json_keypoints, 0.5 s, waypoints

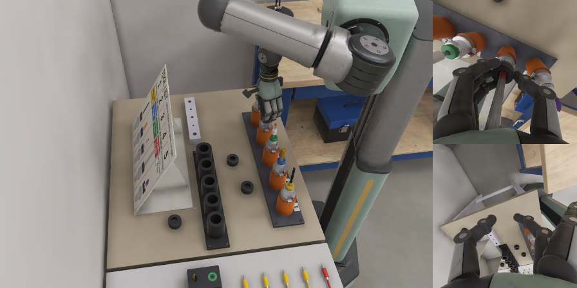R 416 -371 1134, 0 1 -100, -100 1 0, 30, tips 0 -24 145, 23 103 129, 0 23 147, -23 99 133. L 259 -28 1005, -5 8 -100, 56 -82 -9, 35, tips 0 23 144, 23 -17 145, 0 -30 147, -23 -18 145. Base. Camera 289 984 1951, 9 -66 -74, -99 -15 1
{"right": {"points": [416.4, -371.3, 1254.2, 440.9, -370.8, 1134.1, 390.8, -370.3, 1134.3], "thumb": [0.0, -24.5, 145.3], "index": [23.0, 102.8, 129.1], "middle": [0.0, 23.3, 146.9], "ring": [-23.0, 98.8, 132.5]}, "left": {"points": [265.5, -37.4, 1124.3, 274.6, -50.4, 1002.2, 243.8, -5.4, 1007.5], "thumb": [0.0, 23.0, 144.3], "index": [23.0, -16.8, 144.5], "middle": [0.0, -29.5, 147.2], "ring": [-23.0, -18.0, 144.6]}, "base": [0.0, 0.0, 0.000]}

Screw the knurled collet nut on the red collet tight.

{"right": {"points": [416.5, -371.0, 1254.2, 440.8, -370.6, 1134.1, 391.2, -370.1, 1134.3], "thumb": [0.0, -24.4, 145.4], "index": [23.0, 102.2, 129.5], "middle": [0.0, 22.9, 146.4], "ring": [-23.0, 102.5, 128.9]}, "left": {"points": [253.9, -38.9, 1124.3, 251.0, -47.4, 1003.0, 260.7, -8.9, 1006.6], "thumb": [0.0, 3.9, 137.5], "index": [23.0, -12.7, 142.8], "middle": [0.0, -7.6, 141.2], "ring": [-23.0, -15.1, 143.7]}, "base": [-0.2, 0.1, 0.000]}
